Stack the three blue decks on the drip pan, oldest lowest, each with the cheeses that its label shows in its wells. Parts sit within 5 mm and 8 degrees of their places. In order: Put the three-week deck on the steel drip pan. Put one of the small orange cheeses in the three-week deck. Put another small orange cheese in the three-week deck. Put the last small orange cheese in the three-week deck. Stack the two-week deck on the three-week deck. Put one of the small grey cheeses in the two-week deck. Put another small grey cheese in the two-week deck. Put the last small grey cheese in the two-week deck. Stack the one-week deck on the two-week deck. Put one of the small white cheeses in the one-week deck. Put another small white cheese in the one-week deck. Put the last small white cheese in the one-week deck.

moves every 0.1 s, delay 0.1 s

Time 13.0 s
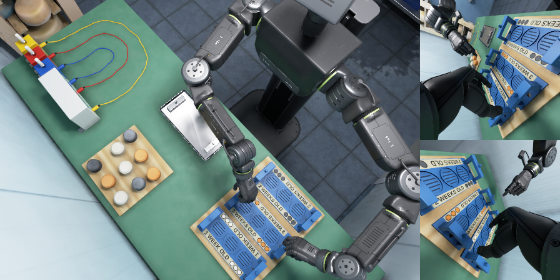C574 R528743263468591473566500424030t513510604i513568605m505537562r492534555l482533550e490700357 L568743217468591473565500424029t513490605i513431605m505463563r492466556l482467550e639688267

R501526502e501528499 L500525502e499528499
R500521502e501525499 L500520502e499527500
R500512502e501518499 L501513502
Re501508499
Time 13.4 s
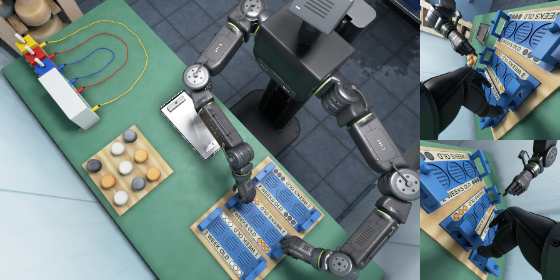C574 R528752263468591473566500425030t513510604i513568605m505537562r492534555l482533550e490709357 L568752217468591473565500424029t513490605i513431605m505463563r492466556l482467550e639697267

hold
L500499502
hold
hold
R500504502t500506500i500495500 L500503501t500495500i500505500
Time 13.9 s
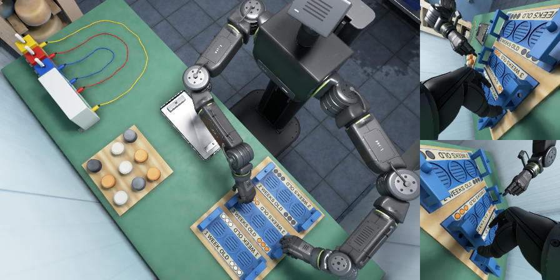C574 R528752263468591472566500424030t513510604i513568605m505537562r492534555l482533550e490711357 L568752217468591473565500424029t513490605i513431605m505463563r492466556l482467550e639700268

R500509502 L501507501500499500500
R500516502i500495500 L501515502t500495500
R499521502499499500500t500504500i500496500 L501520502t500496500i500505500
R500521502t500504500i500496500 L500521502t500496500i500505500
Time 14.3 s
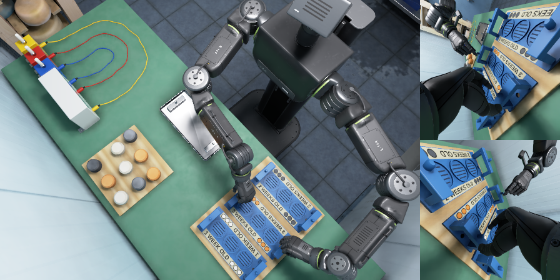C574 R528755263468591473566500424023t513515604i513564605m505537562r492534555l482533550e490713357 L568755217468591473566500425023t513485605i513436605m505463563r492466556l482467550e639700267

R499517502i500496500 L500516502t500496500
R500510501500500500500t500504500i500496500 L500509502t500496500i500505500
Rt500504500i500496500 Lt500495500i500505500
Ri500496500
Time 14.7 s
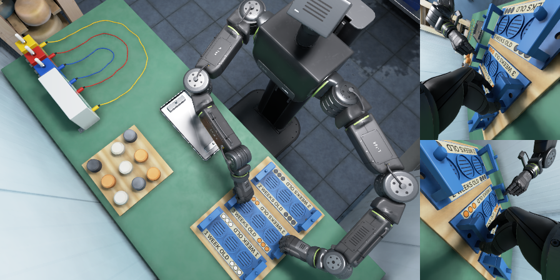C574 R528761263469591472566500425017t513519604i513559605m505537562r492534555l482533550e490716358 L568761217468591473566500425016t513481605i513441605m505463563r492466556l482467550e638702267

Rt500504500i500496500 L500499501t500495500i500505500
Rt500504500i500496500 Lt500499500i500501500
Rt499500500i500499500 Lt501488496i502512496m500500498r500500498l501500499
Rt501512497i502488497m500500499r500500499l501500499 Lt502476491i503523490m500500497l501500498
Rt502523492i504477491m500500497r500500497l500500498 Lt503468486i505530485r500500497
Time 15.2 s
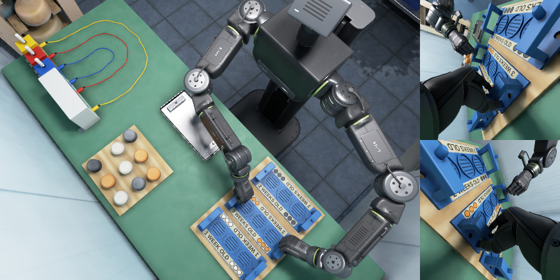C574 R528761263468591472566500425012t513522605i513556606m505537562r492534555l482533550e490716358 L568761217468591472566500425010t513477604i513445605m505463562r492466555l482467550e638702267

Rt503531486i505470485l501500498 Lm500500497l501500498
Rt503530487m500500497l501500498 Li506529486m500500497r500500498l500500498
Rt503531486i503470485m500500497r500500498l501500498 Lr500500498
Rr500500498 Lm500500497r500500498l500500498
R500499502m500500497r500500498l500500498
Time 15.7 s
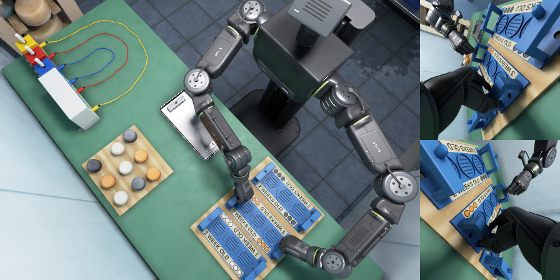C574 R528761263468591472566500425009t513524604i514554605m505537558r492534552l483533547e490716358 L568761217468591472566500425009t513476604i513446605m506463558r492466552l482467547e638702267

Lm500500497r500500498l500500498
Rm500500498r500500498l500500498 L500498502
Rm500500498r500500498
Lm500499498r500499498l500499498
L500498502
Rm500501498r500501499l500501499
hold
Lr500499499l500499499
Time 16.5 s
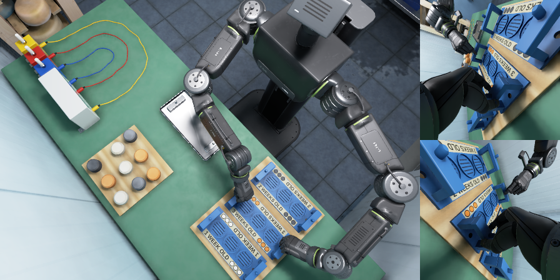C574 R528761263468591472566500425009t513524604i514554605m505537553r492534548l482534544e490716358 L568761217468591472566500425009t513476604i513446605m506462553r492466548l482466543e638702267

R500496502 L500495502
R500491502t504530486r499501499l500501499 L500490502
R498482504 L498481505
R495471509 L495471510r499499499
R489465520 L488465521
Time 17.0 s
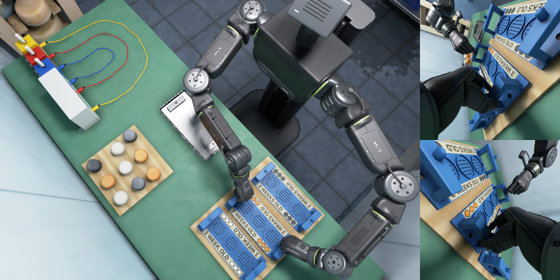C574 R527759263468591472566500425009t513524604i514554605m505538553r491535547l482535543e490715358 L568759217468591472566500425009t513476604i513446605m506462553r492465547l482465542e639701267

R480466534 L479465534
R472471545e463484534 L472471546
R467476552 L467476552
R465479554 L466479555
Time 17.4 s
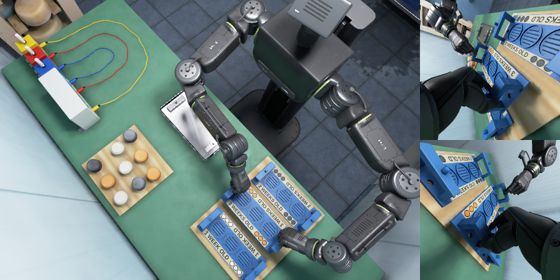C574 R522749272468591472566500425010t513524604i514554605m505538553r491535547l482535543e481711365 L562749226468591472566500425009t513476604i513446605m506462553r491464547l481465542e643700269

R466481555 L466481555
R465483555 L466483555
R465486556e481497536 L465486556e492492496
R464490556e475495559 L465489556
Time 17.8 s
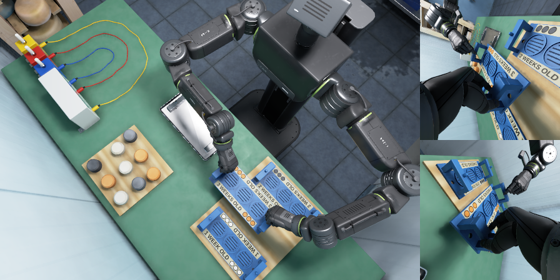C574 R511743289468590471566499425010t513524604i514554605m505538553r491535547l482535543e469707381 L551742243469591472566500425009t513476604i513446605m506462553r491464547l481465542e644700270

R464494557e479496562 L465492556
R464496558e483494566 L465496557e479489490
R465499558 L465498557e473491488
R464501557 L464500557e467490487
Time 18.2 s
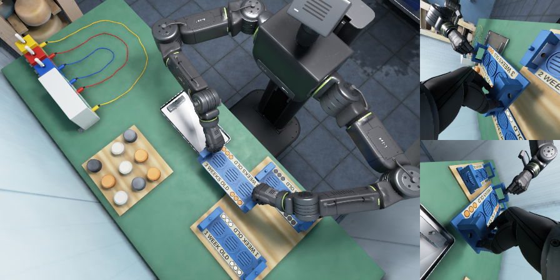C574 R499740307468590471566499425010t513524604i514554605m505538553r491535547l482535543e462706402 L540740262469591472566500425009t513476604i513446605m506462553r491464547l481465542e640696268

R464502557 L464502556e462485487
R464504557 L464504557e455481488
R464506557 L465506557
R465508557 L465507557
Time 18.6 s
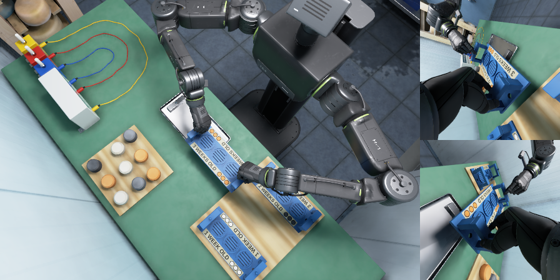C574 R488741326468590472566500425010t513524604i514554605m505538553r491535547l482535543e461706424 L528741280469591472566500425009t513476604i513446605m506462553r491464547l481465542e628691264

R465509556 L466508556
R465509556 L466509556
R465509556 L466509556
R466510553 L467509553
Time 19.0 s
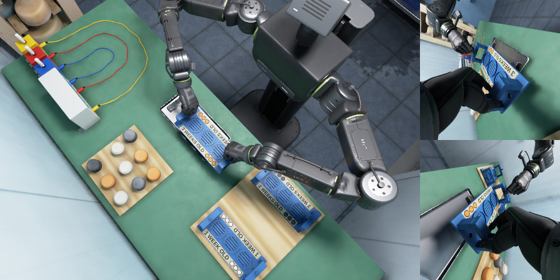C574 R477744344469591472566499425010t513524604i514554605m505538553r491535547l482535543e466706446 L517743298469591472566500425009t513476604i513446605m506462553r491464547l481465542e610686262

R469511548 L470511548
R476512538 L477511538e451506507
R485512526 L485512526
R493510514 L493509514
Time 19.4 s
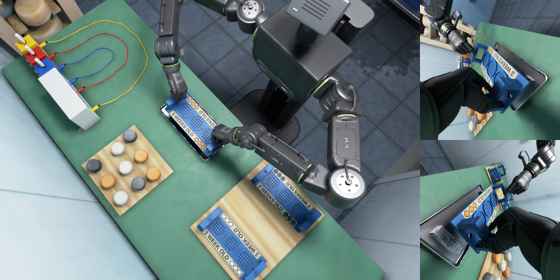C574 R466748360469591471566499425010t513524604i514554605m505538553r491535547l482535543e475705462 L506747315469591472566500425009t513476604i513446605m506462553r491464547l481465542e590686263

L498506506
Rt505531486i505472486r500501499
R501500501
R501499501
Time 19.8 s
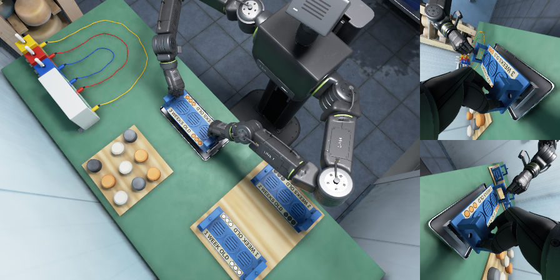C574 R464750364469591472566500425010t513524604i513554605m505538553r491535547l482535543e477705464 L504750318468591472566500425009t513476604i513446605m506462553r491464547l481465542e585688264

hold
hold
hold
R502498499 L502499499
L503500498
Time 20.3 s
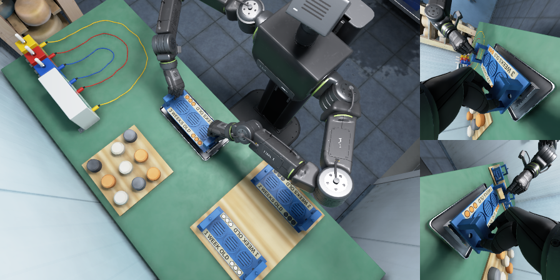C574 R464750364469591472566500425010t513524604i513554605m505538552r491536547l482535542e477705464 L504750318468591472566500425009t513476604i513446605m506462553r491464547l481465542e585688264

R502498499 L503500498
hold
hold
hold
R502504500 L502504500
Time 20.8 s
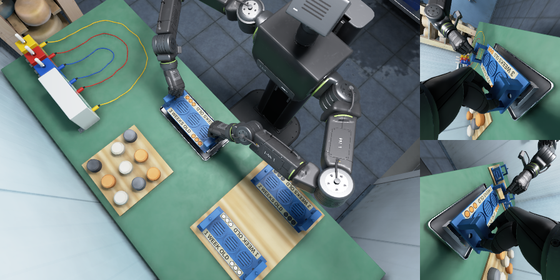C574 R464750364469591472566500425010t513524604i513554605m505538552r491536547l482535542e477705464 L504750318468591473566500425009t513476604i513446605m506462553r491464547l481465542e586688264

R502509499500500499500 L503508499500500499500
R502514499 L503513499
R502515500 L502515499
R501514500 L502515500
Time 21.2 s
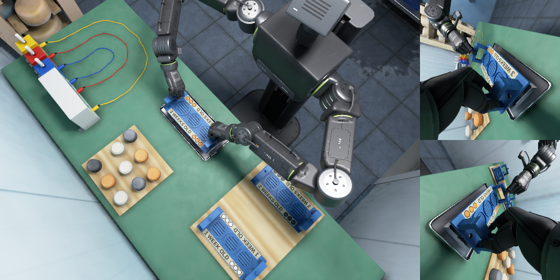C574 R464753363469591472566499425010t513524604i513554605m505538552r491536547l482535542e476705463 L505752318469591473566500425009t513476604i513446605m506462553r491464547l481465542e585690264

R501512501 L502513500
R501508500 L502508500
hold
hold
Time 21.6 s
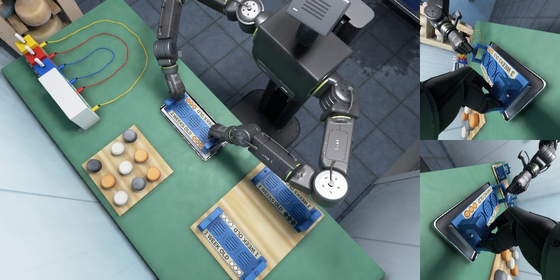C574 R464757363470591472566499425009t513524604i513554605m505538552r491536547l482535542e476706463 L505757318469591473566500425009t513476604i513446605m506462553r491464547l481465542e585693263

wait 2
Rt503516495i503484495 Lt501484495i503516495
R501499501t501500500i500499500 L501499500t501500500i500501500
R501494501t500499500i500501500 L501495500t500501500i500499500
R501489499t500498500i500501500 L501488499t500502500i500499500
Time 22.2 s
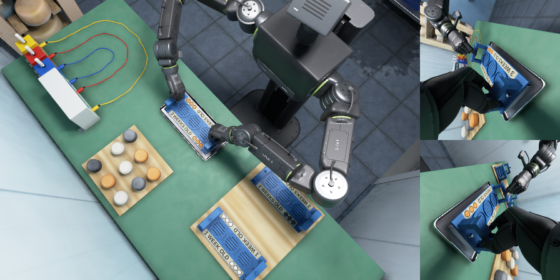C574 R464757363469591472566499425011t513523604i513555605m505538552r491536547l482535542e476707463 L505757318469591473566500425010t513477604i513445605m506462553r491464547l481465542e585693263

R499481493501502500500t500498500i500501500 L505477496t500502500i500499500
R498476484501505499500t500498500i500502500 L511469490t500502500i500498500
R494480469501511498500t500491500i500508500m500499504r500499503l500499503e482500472 L523472477t500508500i500492500m500501504r500501503l500501503e537477497
R491489453501516497500t500487500i500513500m500498506e476503458 L534481464t500511500i500488500m500500505e554484496
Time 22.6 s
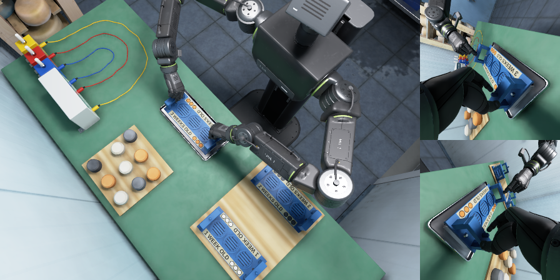C574 R464753362469591473565499424014t513521604i513557606m505538552r491536547l482535542e475706462 L506751316469591472566500425014t513479604i513443605m506462553r491464547l481465542e587689263

R488498440501520496500t500483500i500517500m500499507r500498506l501498505 L542492453i500491500m500500505r500502506l501502505
R486503433501522495500t500483500i500517500m500500505r500499503l500499502 L546500449m500500505r500500504l500501502
R486506431501523495500m500500504 L548504447m500501504r500500502l501502503
R485507430501524495500t500494500r500500502l500500501 L549507448m500501504r500500502l501501502
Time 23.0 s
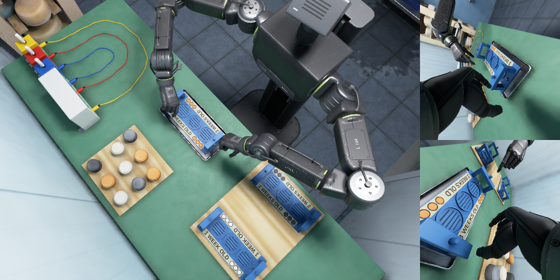C574 R459751345469593481549498413039t513504605i513575606m505536559r492534552l482533547e467708446 L517747303469591472566500425029t513489604i513432606m506463558r491466552l482467547e607686262

R485509430501524495500m500500502r500499502 L549508448
R485509431501524496500r500499502e493505425 L549509448500499499500
R484510431501524496500r500500502l500500501 L548509447r500500502l500500501e556525520
R484509431501524496500l500500501 L548509447e550522522
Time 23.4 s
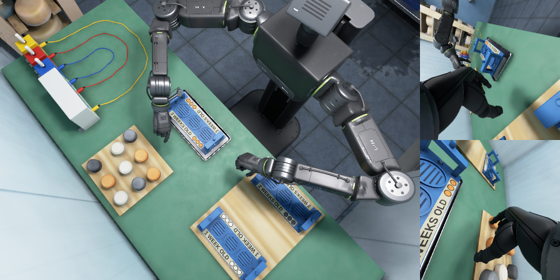C574 R454754322472596491524498403048t513498605i513581606m505536562r492533554l482533548e461711423 L532749285468591473566500425029t513490604i513432605m506464562r491466554l482468549e631694265

R484509431501524496500l500500501 L548509447
R485509433501523496500l501500501 L548510448l500499501
R486510441501520496500 L545511452
R488511451501517497500 L539511459
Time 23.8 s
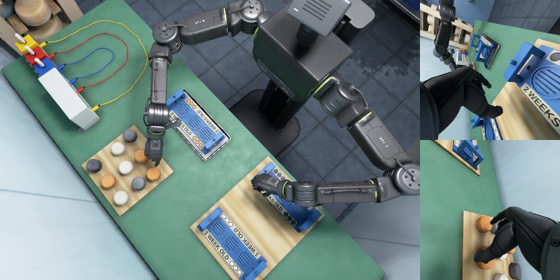C574 R448757300476597500497499400048t513498605i513581606m505536562r492534555l482533549e464711398 L548752267469591473566500425030t513490604i513432605m506464562r491466555l482468550e647701272

R492512467500512498500l500500501 L528512471
R495512481500508499500 L518512482
R497509492
L504504498
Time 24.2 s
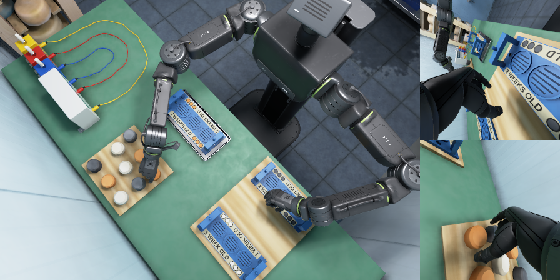C574 R445761287480598505481501402048t513498605i513581606m505536562r492534555l482533550e470713381 L558756256469591473566500425030t513490604i513432605m506464562r491466556l482467550e653704276

hold
hold
hold
L500499501
hold
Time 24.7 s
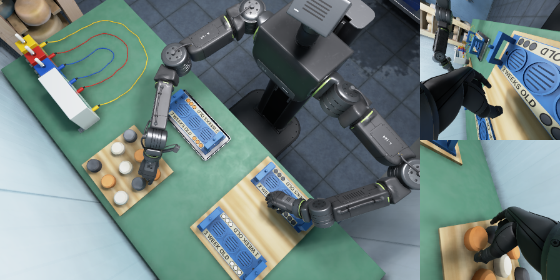C574 R444762286480598505480501402048t513498605i513581606m505536562r492534555l482533550e471713380 L559758255469591472567500425030t513490604i513432605m506464562r491466556l482467550e653704276

hold
R499500503 L498498502
L498498503
hold
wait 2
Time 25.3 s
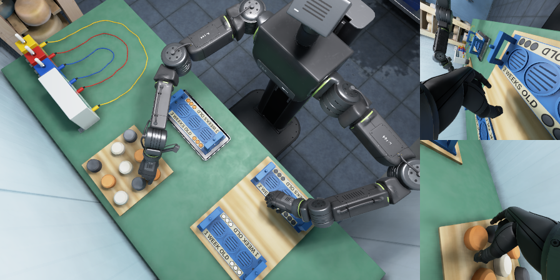C574 R444762286480598505480501402048t513498605i513581606m505536562r492534555l482533550e471713380 L558757255470591472567500425030t513490604i513432605m506464562r491466556l482467550e653704276

Ri500501500
R501502501499500501500t500505500i500496500
R501506501i500496500
R501513501
R501518501t500504500i500497500
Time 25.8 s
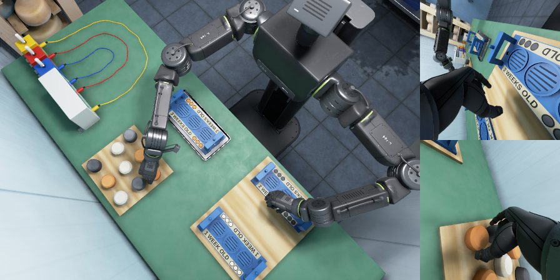C574 R444764286480598505480500402042t513502605i513577606m505536562r492534555l482533550e471714380 L558757255470591472567500425030t513490604i513432605m506464562r491466556l482467550e653704276

R501518501t500504500i500497500
R501514502i500497500
R500507502499500500500t500503500i500497500
Rt500503500i500497500
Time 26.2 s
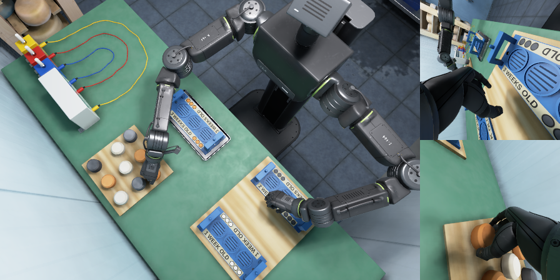C574 R444769286479598505480500402037t513506605i513574606m505536562r492534555l482533550e472717380 L558757255470591472567500425030t513490604i513432605m506464562r491466556l482467550e653704276

Rt500503500i500497500
Rt500503500i500497500
Rt500499500i500501500
Rt500504500i500496500m500500499r500500499l500500499
Rt501507500i501493500m500500497r500500497l500500498
Rl501500498
Rt500507500i500493500m500500497l501500498
